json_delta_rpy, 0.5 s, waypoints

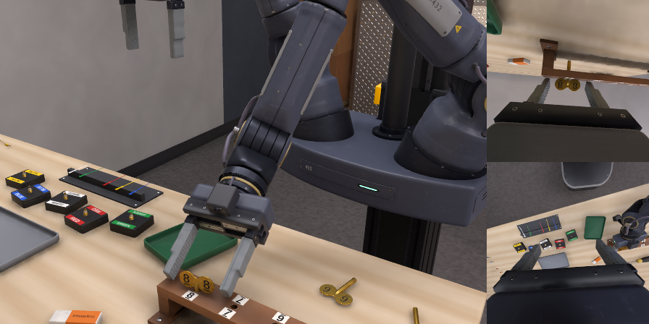R 448 -214 302, 0 0 -100, 0 100 0, 110. L 605 61 67, 83 26 -50, -30 95 0, 70. Camera 918 430 424, -67 -63 -39, -68 73 0

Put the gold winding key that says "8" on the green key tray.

{"right": {"position": {"x": 0.2, "y": -0.1, "z": -0.1}, "rotation": {"roll": 0.0, "pitch": -0.1, "yaw": 0.0}}, "left": {"position": {"x": 0.5, "y": -0.4, "z": 0.8}, "rotation": {"roll": 0.2, "pitch": 0.2, "yaw": 0.0}, "grip": 0.35}}
